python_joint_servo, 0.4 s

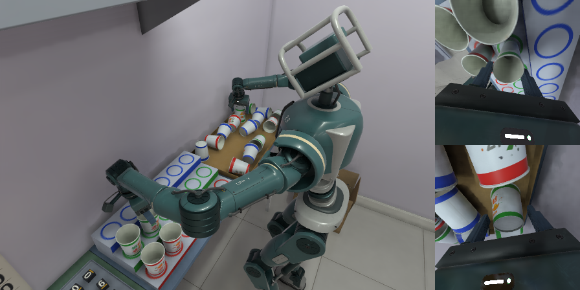R joints 76 55 -86 80 -117 87 -73, 528 -439 920, 6 -35 -94, 98 17 0, 80. L joints 113 71 -122 84 -69 86 68, 428 443 991, -13 -19 -97, 86 -51 -2, 59. Torso joints 430. Base. Camera -64 815 1703, 41 -69 -60, -86 -51 -1
right.servo_j([1.330, 0.964, -1.495, 1.392, -2.034, 1.527, -1.282])
right.gripper.move(0.080)
left.servo_j([1.965, 1.244, -2.125, 1.470, -1.210, 1.509, 1.188])
left.gripper.move(0.059)
torso.move(0.430)
base.move(0.000, 0.000, 0.000)

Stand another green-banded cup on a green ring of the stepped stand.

right.servo_j([1.315, 0.958, -1.501, 1.383, -2.042, 1.510, -1.277])
right.gripper.move(0.050)
left.servo_j([1.946, 1.240, -2.123, 1.465, -1.211, 1.497, 1.183])
left.gripper.move(0.082)
